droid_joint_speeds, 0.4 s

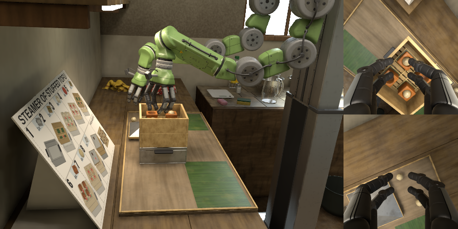R joints 7 13 45 34 149 91 -101, 652 -284 910, 26 -11 -96, -37 -93 0, 32, tips 18 -24 147, 18 24 147, -18 24 147, -18 -23 146. L joints -13 5 47 63 118 140 -91, 563 121 1004, 12 11 -99, 68 -73 0, 31, tips 18 23 146, 18 -24 147, -18 -24 147, -18 24 147. Torso joints 814. Base. Camera 643 1201 1369, -11 -93 -34, -99 11 4

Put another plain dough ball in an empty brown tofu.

[0.00, 0.56, -0.64, -0.31, 0.11, -0.45, 0.50, 0.75, 0.000, 0.000, 0.000, 0.000, 0.000, 0.000, 0.000, 0.000, 0.000, 0.000, 0.000, 0.000, 0.45, -0.43, 0.20, 0.32, 0.18, -0.20, -0.65, 0.75, 0.000, 0.000, 0.000, 0.000, 0.000, 0.000, 0.000, 0.000, 0.000, 0.000, 0.000, 0.000, 0.000, 0.000, 0.000, 0.000]
